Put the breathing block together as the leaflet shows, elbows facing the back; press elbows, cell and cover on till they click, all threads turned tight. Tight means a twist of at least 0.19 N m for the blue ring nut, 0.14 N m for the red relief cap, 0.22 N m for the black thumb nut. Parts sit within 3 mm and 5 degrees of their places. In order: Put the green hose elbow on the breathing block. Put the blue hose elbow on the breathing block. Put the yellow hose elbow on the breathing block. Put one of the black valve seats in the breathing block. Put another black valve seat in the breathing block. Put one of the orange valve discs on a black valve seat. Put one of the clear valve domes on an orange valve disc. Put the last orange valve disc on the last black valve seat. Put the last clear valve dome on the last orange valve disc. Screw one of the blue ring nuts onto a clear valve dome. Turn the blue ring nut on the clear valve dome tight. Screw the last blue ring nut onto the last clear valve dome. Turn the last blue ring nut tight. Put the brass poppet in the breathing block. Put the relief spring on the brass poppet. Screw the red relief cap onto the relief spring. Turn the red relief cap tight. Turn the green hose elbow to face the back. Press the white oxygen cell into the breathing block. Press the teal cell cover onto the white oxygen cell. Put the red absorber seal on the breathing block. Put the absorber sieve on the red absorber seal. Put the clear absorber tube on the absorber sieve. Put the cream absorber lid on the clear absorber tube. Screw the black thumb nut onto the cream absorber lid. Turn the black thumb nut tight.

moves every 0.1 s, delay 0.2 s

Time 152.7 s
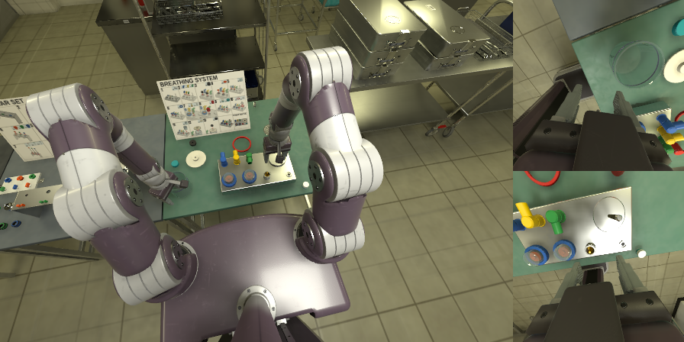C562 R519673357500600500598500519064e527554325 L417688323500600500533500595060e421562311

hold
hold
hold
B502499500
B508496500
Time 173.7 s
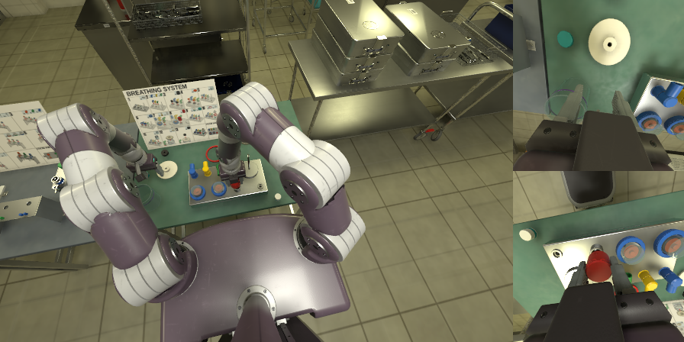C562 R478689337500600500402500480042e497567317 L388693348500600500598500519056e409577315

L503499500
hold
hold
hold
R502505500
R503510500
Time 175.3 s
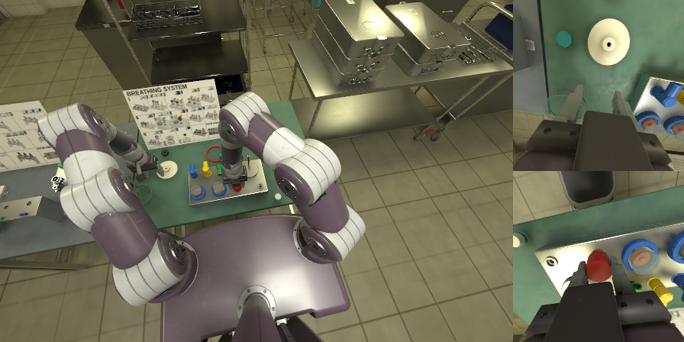C562 R479699338500600500401500485042e495576321 L389693348500600500598500519056e410577315

R502502499499557501500
R502502499500558501500
R502502499500559501500
R502502499500559502500
R502502499500559502500
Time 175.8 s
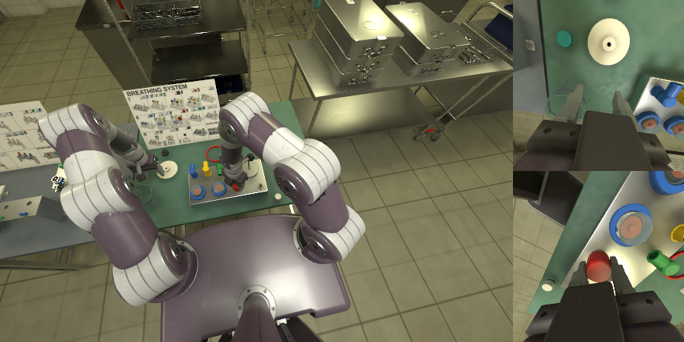C562 R479699338501600500425500566042e495576322 L389693348500600500598500519056e410577316

R502502499500559501500
R502502499500559501500
R502502499500559501500
R502502499500559501500
R502502499499559501500
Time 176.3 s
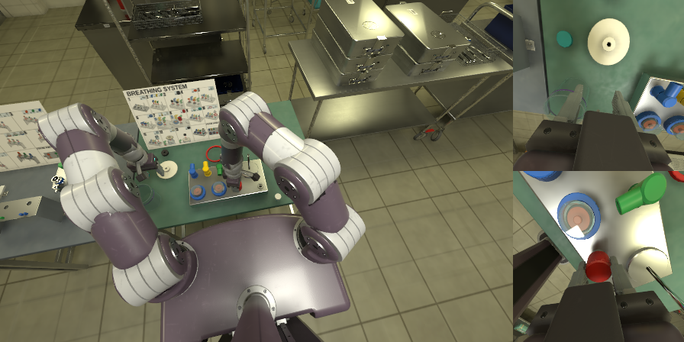C562 R479700338500600500523500597042e495576322 L389693348500600500598500519056e410577316

R502502499499559501500
R502502499499559501500
R502502499500559502500
R502502499500559502500
R502502499499559502500
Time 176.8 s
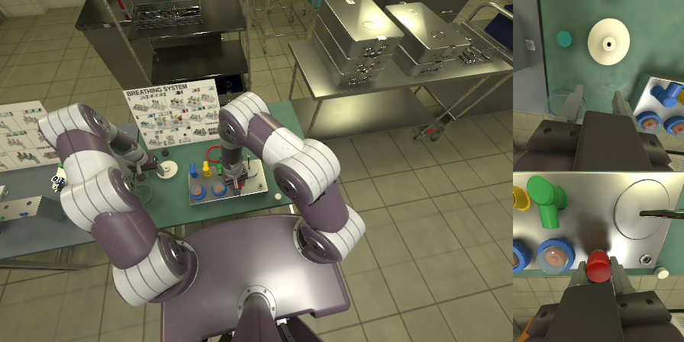C562 R479700338501600501597499526042e495576322 L389693349500600500598500519056e410577316

R502502499499559502500
R502502499500559502500
R502502499500559501500
R502502499500559501500
R502502499500559501500
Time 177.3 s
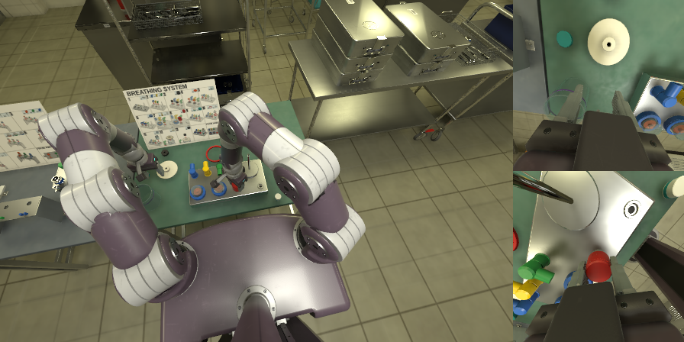C562 R479700338501600500569499427042e495576322 L389693348500600500598500519056e410577316

R502502499500559501500
R502502499500556501500
R502502499500544501500
R502502499500530501500
R502502499500516501500
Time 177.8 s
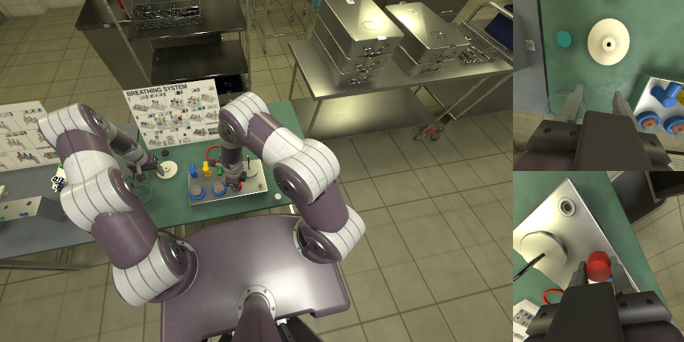C562 R479700338500600500470500404042e495576322 L389693348500600500598500519056e410577316

hold
hold
R501499500500500500500
hold
hold
hold
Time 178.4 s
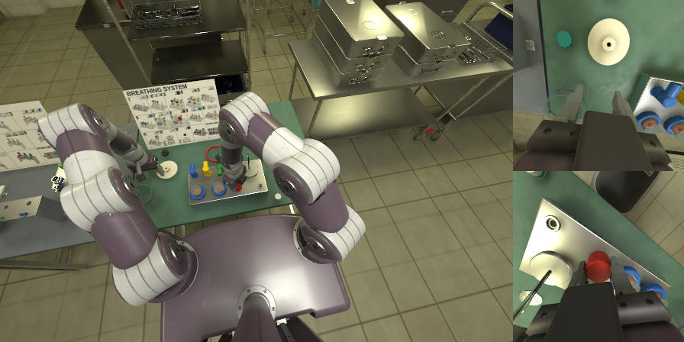C562 R479700338500600500445500416042e495576322 L389693348500600500598500519056e410577315

R501499499
hold
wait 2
R501499499500500500511
R502500499
R502501499500501500500
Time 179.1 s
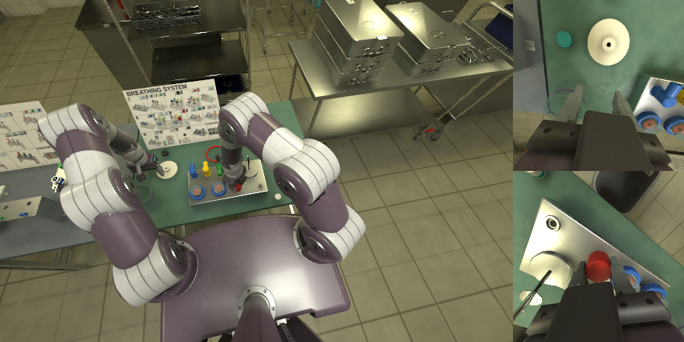C562 R479700338500600500445500416042e494576321 L389693348500600500598500519056e410577315

R502501499
R501500499500498500500
R501500499500490500500
R501500499501480500500
R501499499501464500500
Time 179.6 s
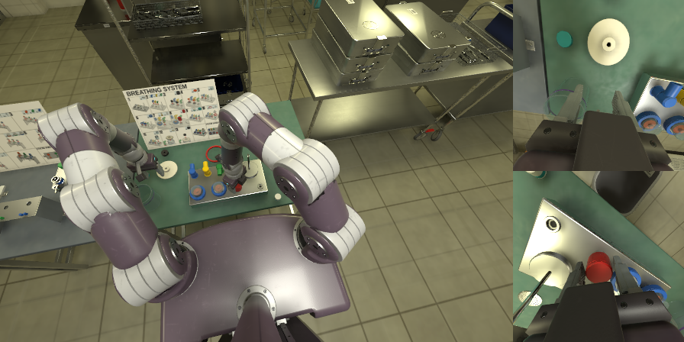C562 R479700337500600500447500415053e494576321 L389693348500600500598500519056e410577315

R501499499500451500500
R501499500500445500500
R501499500500443500500
R501499499501443500500
R501499499501443500500
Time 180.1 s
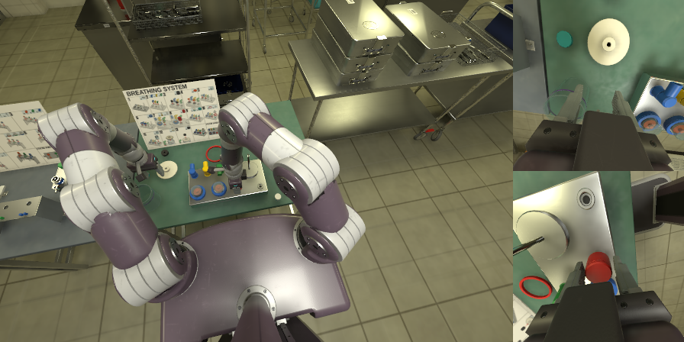C562 R479700338500600500522500403053e494576321 L389693348500600500598500519056e410577315

R501499499500443500500
R501500499500443499500
R502500499501443499500
R501499499501442500500
R501499500500442500500
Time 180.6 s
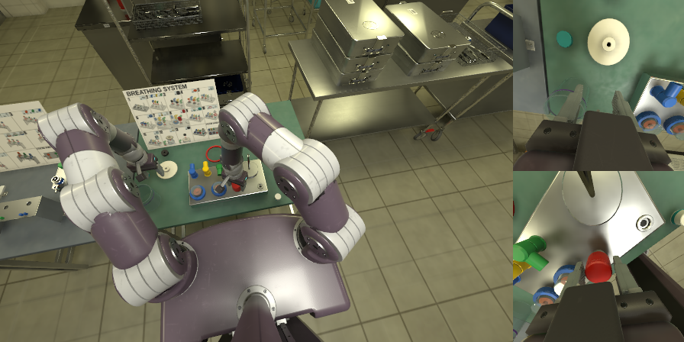C562 R479701337500600500596500471053e494576321 L389693348500600500598500519056e410577315

R501499500500443500500
R501499499501443499500
R501499499501443499500
R501500499500443500500
R502500499500443500500
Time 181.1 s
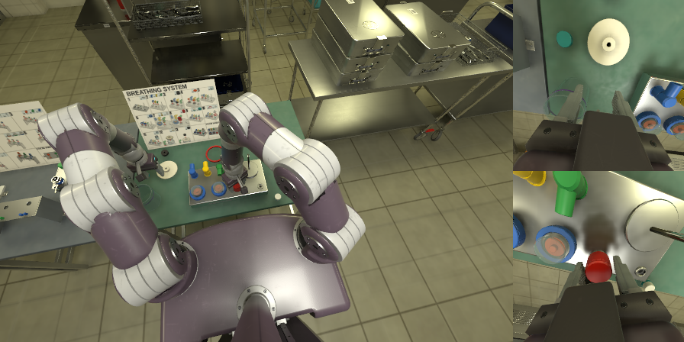C562 R479700337500600501572500570053e495576321 L389693348500600500598500519056e410577315

R502499499501442500500
R501499499501442500500
R501499499501443499500
R501499500501443499500
R501499500501444500500
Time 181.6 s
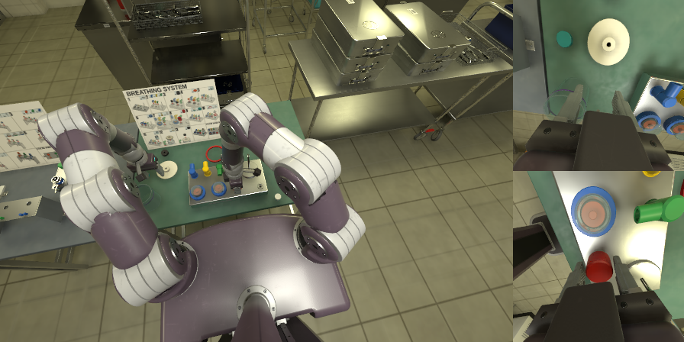C562 R479700337499600500474500597053e495577321 L389693348500600500598500519056e410577315

R501499500501446500500
R501499499501458500500
R501499499500471500500
R501499499500485500500
hold
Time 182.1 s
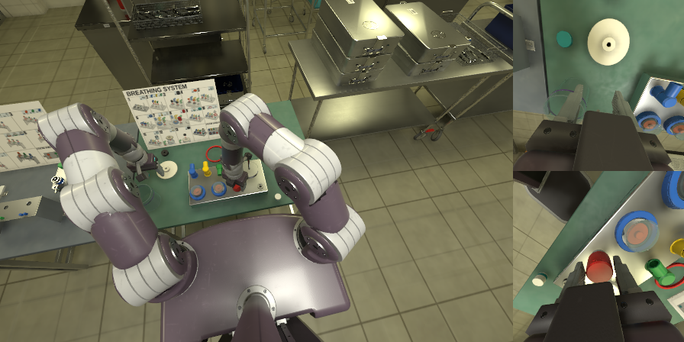C562 R479700337500600500408500539053e495577321 L389693348500600500598500519056e410577315

hold
R501500499500501500480
hold
hold
R502499499
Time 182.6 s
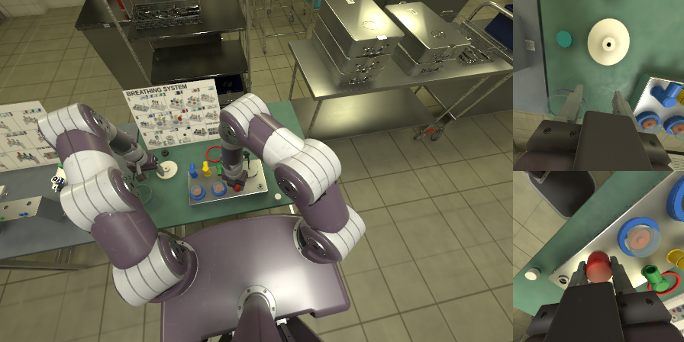C562 R479700338500600500405500532043e495577321 L389693348500600500598500519056e410577315

hold
R502499499500502500500
R502499499500509500500
R502499499500520500500
R502499499500536500500
R502499499499549501500
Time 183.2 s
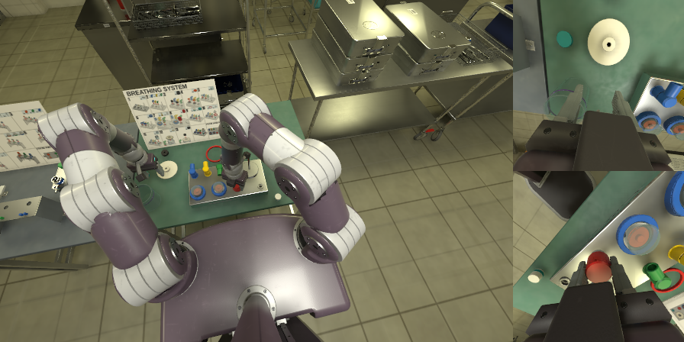C562 R479700338500600500408500540043e495577321 L389693348500600500598500519056e410577315

R502499499499556501500
R502499499499558501500
R502499499499558501500
R502499499499558501500
R502499499499558501500
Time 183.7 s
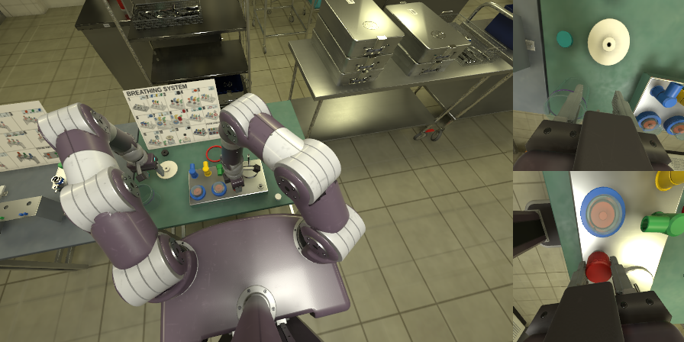C562 R479700338500600500477500597043e495577321 L389693348500600500598500519056e410577315

R502499499499558501500
R502499499499559501500
R502499499499559501500
R502499499499558501500
R502499499500558502500
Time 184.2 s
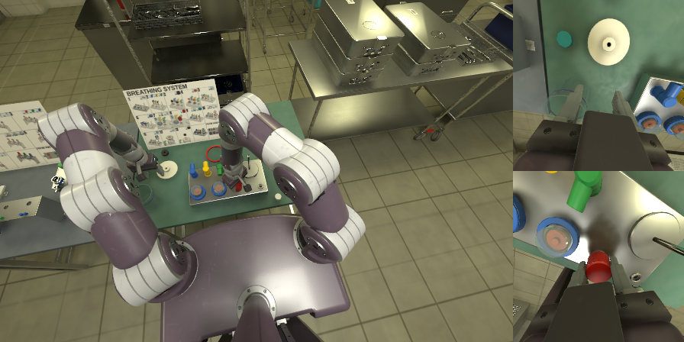C562 R479701338500600500574499567043e495577321 L389693348500600500598500519056e410577315

R502499499500558502500
R502499499500558502500
R502499499500558502500
R502499499500558502500
R502499499500558502500
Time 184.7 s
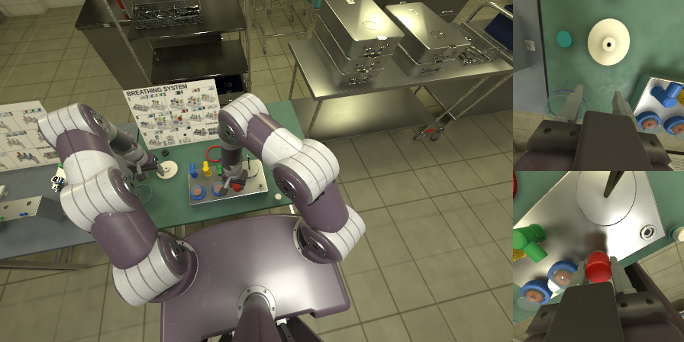C562 R480701338501600501595499468043e495577321 L389693348500600500598500519056e410577315

R502499499500559502500
R502499499500559502500
R502499499501558502500
R502499499501557501500
R502499499501555501500
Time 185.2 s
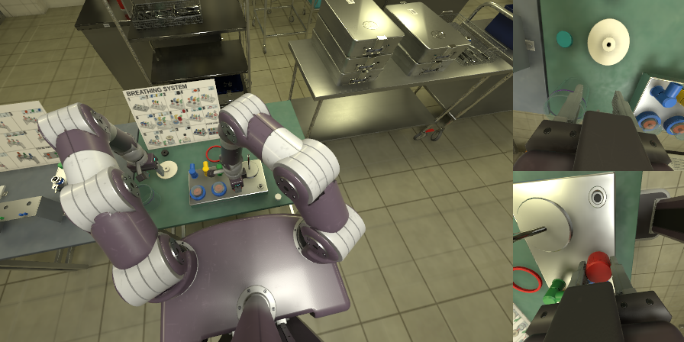C562 R479701337501600499518499402043e495577321 L389693348500600500598500519056e410577315

R502499499501544501500
R502499499501530501500
R502499499501515501500
hold
hold
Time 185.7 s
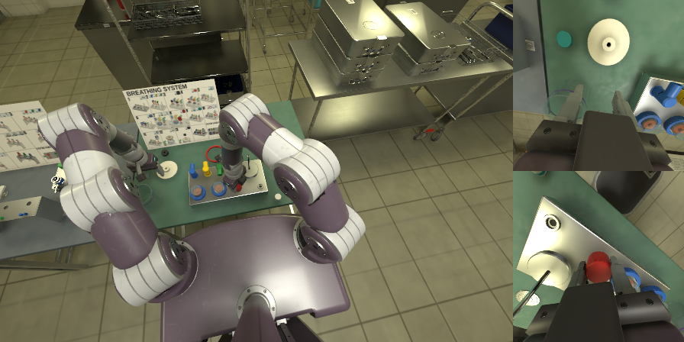C562 R479701337500600500445500416043e495577321 L389693348500600500598500519056e410577315

R502499499501501500511
hold
hold
R501499500500498501500
R500499500500491500500
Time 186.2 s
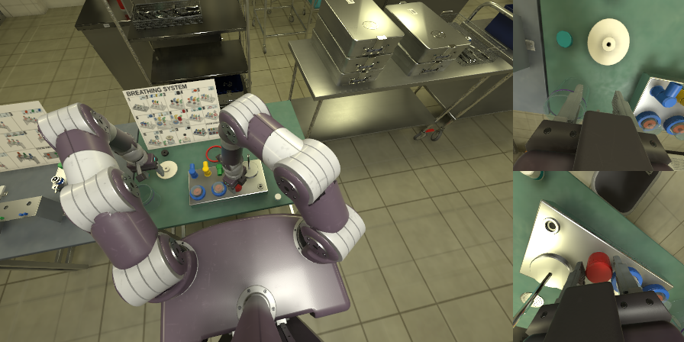C562 R479701337500600500443500418054e495577321 L389693348500600500598500519056e410577315

R501500499500482500500
R501500499500467500500
R501499499501455500500
R501499499501448500500
R501499499500446500500
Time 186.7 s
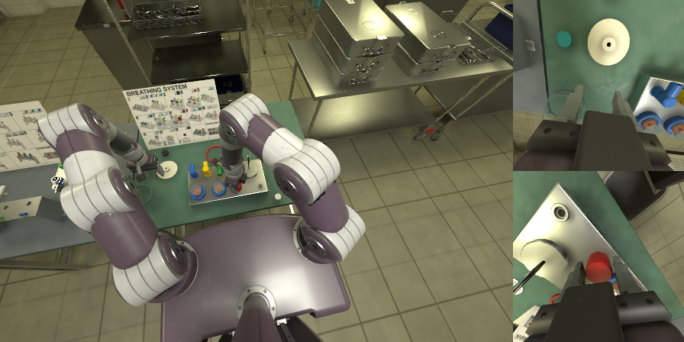C562 R479701338500600500477500403054e495577321 L389693348500600500598500519056e410577315

R501499500500445500500
R501499500501446500500
R501499499501446500500
R501499499500445499500
R501499499500445499500
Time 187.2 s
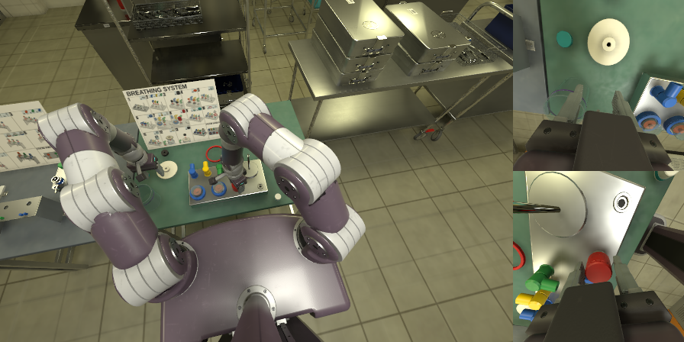C562 R479701338500600501569501427054e495577321 L389693348500600500598500519056e410577315

R501499499501446500500
R501499499501446500500
R501499500500445500500
R501499500500445500500
R501500499501446500500
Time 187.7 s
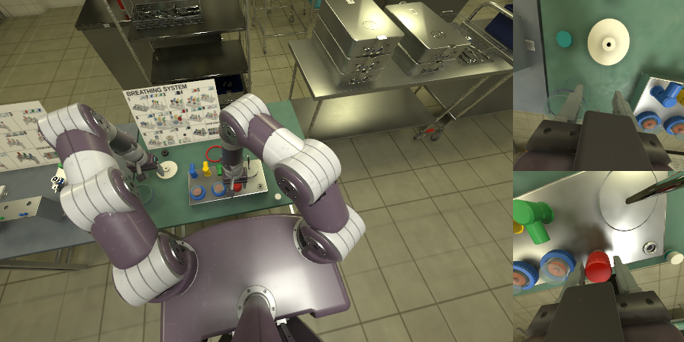C562 R479701337500600501598500520054e495577321 L389693348500600500598500519056e410577315

R501500499501446499500
R501499499501445499500
R502499499500445500500
R502499499500446500500
R501499499501446500500
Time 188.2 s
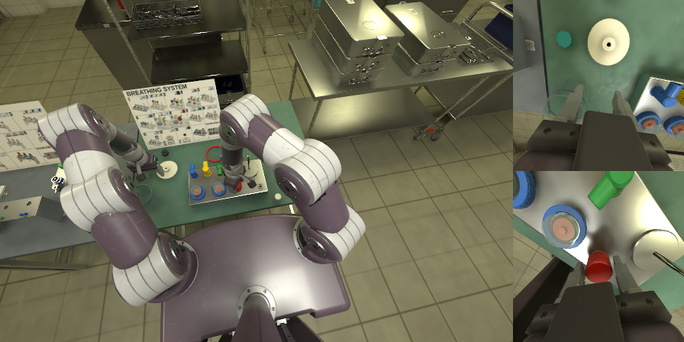C562 R479701338500600500535500594054e495577321 L389693348500600500598500519056e410577315

R501499499501445500500
R501499499501446499500
R501499500501450499500
R501499500501461500500
R501500499500474500500
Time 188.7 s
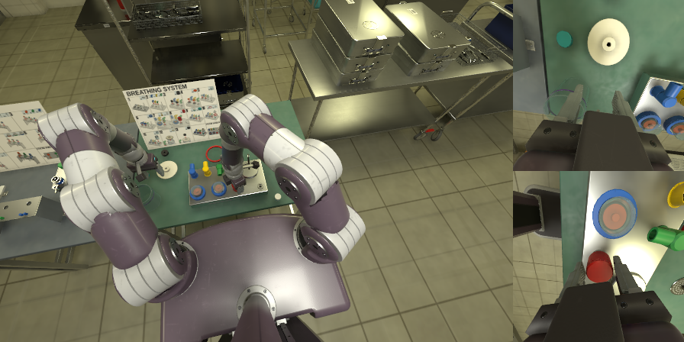C562 R479701337500600500441500581054e495577321 L389693348500600500598500519056e410577315

R501500499500487500500
hold
hold
R501499499500500500479
hold
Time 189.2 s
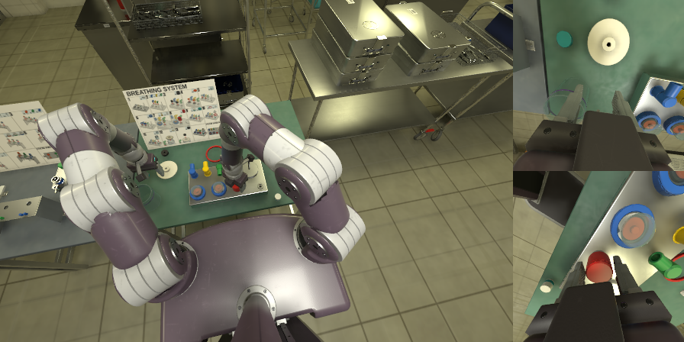C562 R479701337500600500418500557054e495577321 L389693348500600500598500519056e410577315

R502499499
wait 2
R502499499500501500500
R502499499500509500500
R502499499500519500500
R502499499500533501500
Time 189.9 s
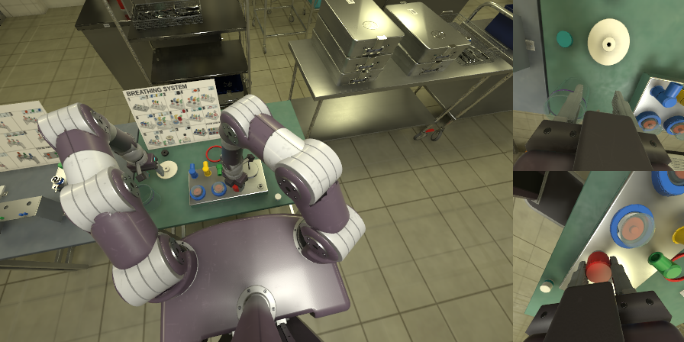C562 R479701338500600500418500557043e495577321 L389693348500600500598500519056e410577315

R502499499500546501500
R502499499500552501500
R502499499499554501500e498499504 Le500501499
R502499499499555501500
R502499499500555501500
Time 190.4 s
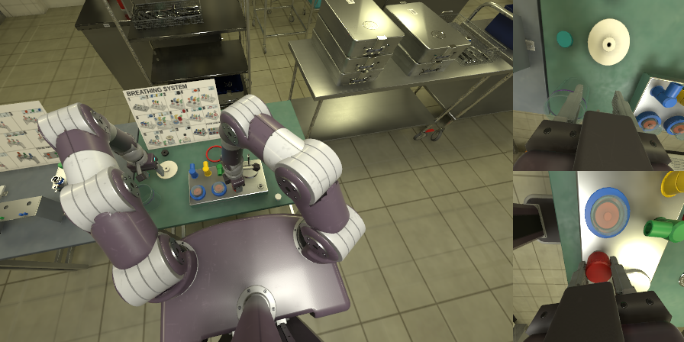C562 R479701338500600500469500595043e495577321 L389693348500600500598500519056e410577315

R502499499500555501500
R502499499499555501500
R502499499500555501500
R502499499500555502500
R502499499500555502500
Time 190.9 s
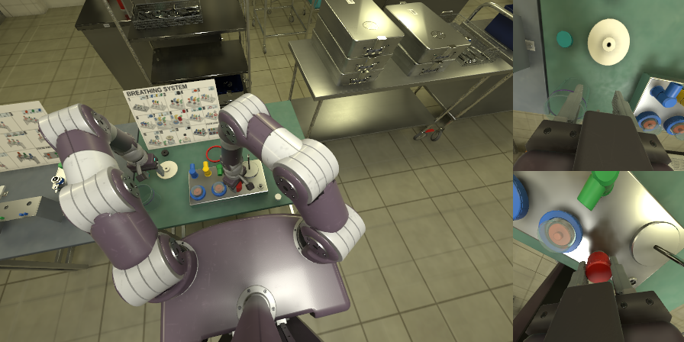C562 R479701338501600500564499577043e494577322 L389693348500600500598500519056e410577315

R502499499500555502500
R502499499499555502500
R502499499500555502500
R502499499500555502500
R502499499500555502500
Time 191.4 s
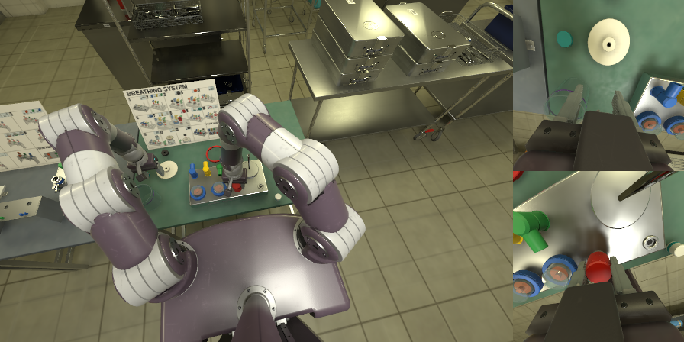C562 R480701338501600500599499488043e495577322 L389693348500600500598500519056e410577315

R502499499500555502500
R502499499500555502500
R502499499501555502500
R502499499501555502500
R502499499501554501500
